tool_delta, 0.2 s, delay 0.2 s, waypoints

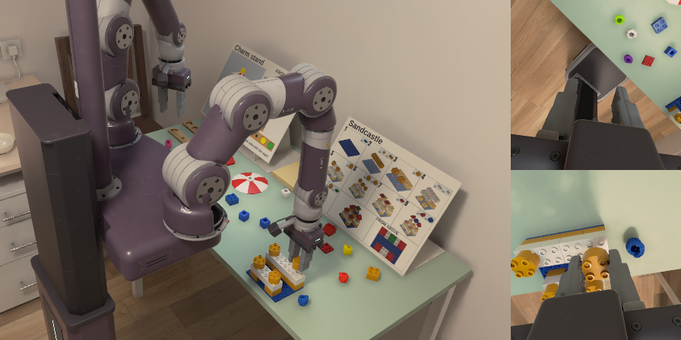R 183 965 1023, -1 100 -1, 60 0 -80, 30. L -180 733 1363, 0 100 1, 95 0 -32, 41. Base. Camera 1057, 4 56 83, 100 -7 0

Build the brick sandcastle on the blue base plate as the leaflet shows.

R499501518500500499470 L499500500500499500500 B500500500
